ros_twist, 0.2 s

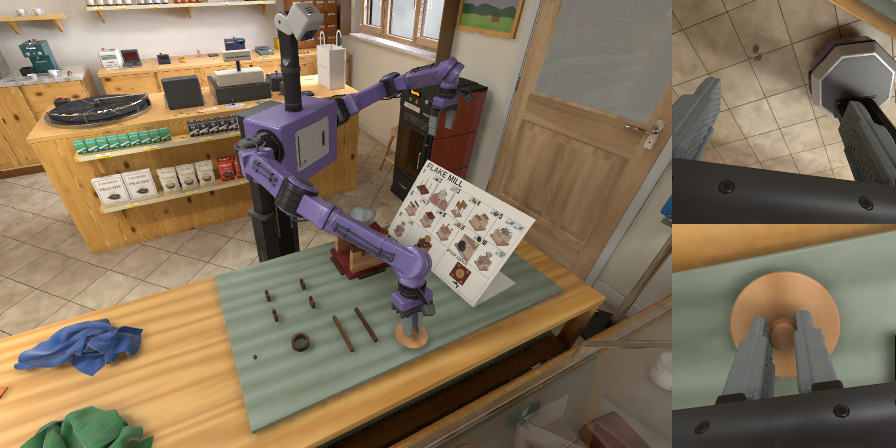R 698 -358 46, 18 -12 -98, -54 -84 0, 20. L 478 362 323, 0 0 -100, -30 -95 0, 94. Base. Camera 841 -947 816, -44 68 -59, 84 54 -1

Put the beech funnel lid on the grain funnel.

right_twist: {linear: {x: -0.001, y: 0.002, z: 0.105}, angular: {x: 0.00, y: 0.00, z: 0.00}}
right_gripper: {position: 0.000}
left_twist: {linear: {x: 0.000, y: 0.000, z: 0.000}, angular: {x: 0.00, y: 0.00, z: 0.00}}
left_gripper: {position: 0.094}
cmd_vel: {linear: {x: 0.000, y: 0.000}, angular: {z: 0.00}}
